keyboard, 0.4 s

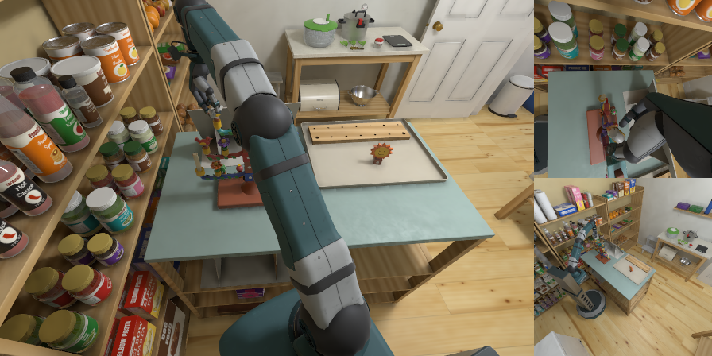R -153 404 608, 43 80 -42, -57 60 56, 20, tips 15 22 124, 15 71 125, 7 43 74. Base. Head -23 49. Camera 776, 0 75 66, 100 0 0

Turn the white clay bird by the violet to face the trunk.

> x10 thumb 0 7 0 index 0 -9 0
